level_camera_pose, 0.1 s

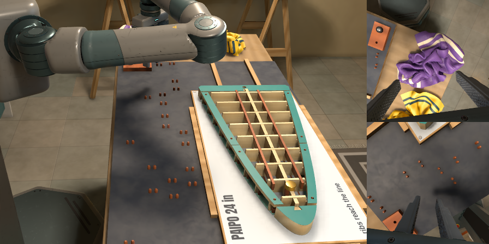R -84 636 1303, 0 100 -1, -60 0 -80, 36. L -133 514 1678, 0 100 0, -58 0 81, 128. Base. Camera 1620, 2 56 83, 100 -4 0
R479659576500600499440500420036 L467629670500600500442500581128 B500500500

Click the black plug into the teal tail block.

R468659592500600500460500408036
